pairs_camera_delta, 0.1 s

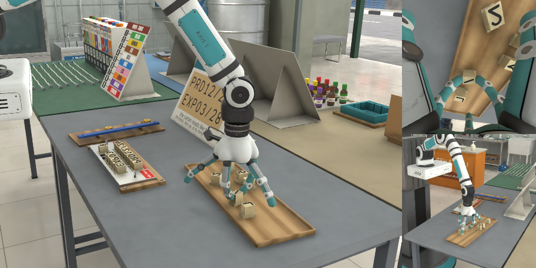R 83 138 1071, -1 94 34, 98 8 -20, 155, tips 0 -119 127, 112 -36 129, 12 17 148, -69 95 130, -20 -7 147. Base. Camera 530, 0 -94 -34

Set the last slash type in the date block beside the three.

position x=+0 y=+0 z=+0 grip=-2 thumb thumb_x=+0 thumb_y=+0 thumb_z=+0 index index_x=+0 index_y=+0 index_z=+0 middle middle_x=-2 middle_y=-2 middle_z=+0 ring ring_x=+0 ring_y=+0 ring_z=+1 little little_x=+2 little_y=+0 little_z=+0 | base forward=+0 left=+0 turn_left=+0.0
